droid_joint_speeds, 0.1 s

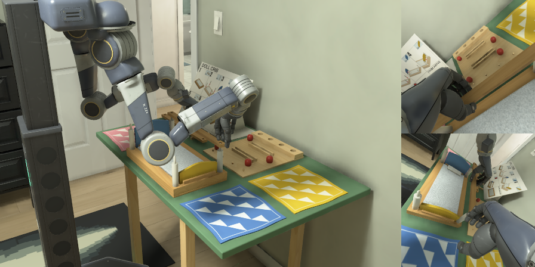R joints 49 28 -37 93 57 -108 -73, 423 -229 211, 0 0 -100, 17 99 0, 46, tips 15 16 124, 21 77 126, 4 77 125, -13 77 121, -28 80 109. L joints -19 9 -12 100 -17 -79 32, 452 48 155, -3 1 -100, -100 -4 3, 21, tips 14 -28 124, 20 -65 125, 4 -64 125, -13 -63 122, -28 -62 109. Torso joints 671. Base. Camera -229 -1321 783, 42 82 -40, 89 -46 0

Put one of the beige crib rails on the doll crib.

[0.00, 0.00, 0.00, 0.00, 0.00, 0.00, 0.00, 0.52, 0.000, 0.000, 0.000, 0.000, 0.000, 0.000, 0.000, 0.000, 0.000, 0.000, 0.000, 0.000, 0.000, 0.000, 0.000, 0.00, -0.01, 0.00, -0.04, 0.00, 0.04, 0.01, 0.94, 0.000, 0.000, 0.000, 0.000, 0.000, 0.000, 0.000, 0.000, 0.000, 0.003, 0.010, 0.000, 0.000, 0.000, 0.000, 0.000, 0.000, 0.000, 0.00]
